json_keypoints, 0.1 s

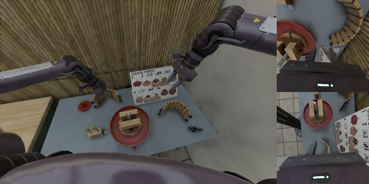R 475 -125 385, -12 36 -93, 95 33 1, 41. L 498 262 215, 12 -32 -94, 93 36 0, 41. Base. Camera 131 9 734, 62 6 -78, 10 -99 0
{"right": {"points": [489.3, -167.7, 495.9, 446.3, -134.9, 384.4, 504.4, -114.9, 384.8]}, "left": {"points": [483.8, 300.2, 327.6, 526.9, 273.5, 214.6, 469.6, 251.3, 214.7]}, "base": [0.0, 0.0, 0.000]}

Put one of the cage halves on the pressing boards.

{"right": {"points": [489.8, -167.4, 496.0, 446.7, -134.6, 384.6, 504.9, -114.6, 385.0]}, "left": {"points": [518.0, 334.1, 322.8, 560.6, 310.0, 209.0, 503.7, 286.8, 209.2]}, "base": [-0.1, 0.0, 0.000]}
